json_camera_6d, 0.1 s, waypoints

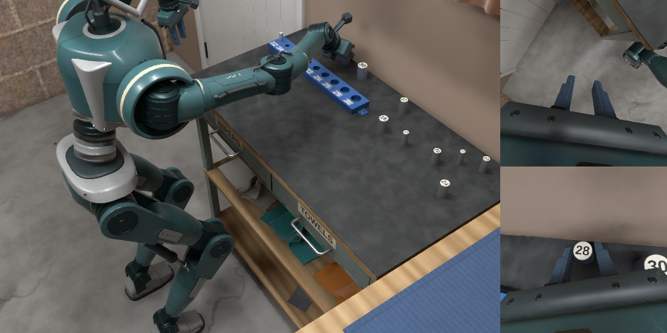R 304 -364 1816, 49 9 87, 77 43 -48, 35. L -235 -428 1887, 14 66 74, -44 71 -55, 30. Base. Camera 1884, -6 -70 -71
{"right": {"position": [0.304, -0.364, 1.816], "rotation": [0.415, -0.899, -0.141, 0.765, 0.429, -0.480], "gripper": 0.035}, "left": {"position": [-0.235, -0.428, 1.887], "rotation": [0.885, 0.248, -0.393, -0.443, 0.707, -0.551], "gripper": 0.030}, "base": [0.000, 0.000, 0.000]}

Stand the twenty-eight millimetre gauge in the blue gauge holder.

{"right": {"position": [0.304, -0.364, 1.815], "rotation": [0.416, -0.900, -0.134, 0.764, 0.426, -0.485], "gripper": 0.000}, "left": {"position": [-0.235, -0.428, 1.887], "rotation": [0.882, 0.253, -0.399, -0.449, 0.710, -0.543], "gripper": 0.030}, "base": [-0.001, 0.000, 0.000]}
